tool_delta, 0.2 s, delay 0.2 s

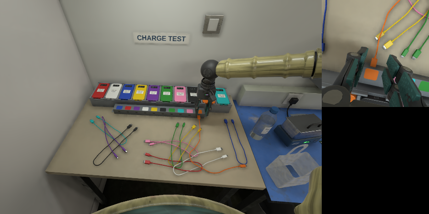R 218 595 576, 0 99 -11, -99 1 11, 41. Base. Camera 1496, 0 70 71, 100 0 0

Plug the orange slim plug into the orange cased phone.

R566457488495501542519 B500500500
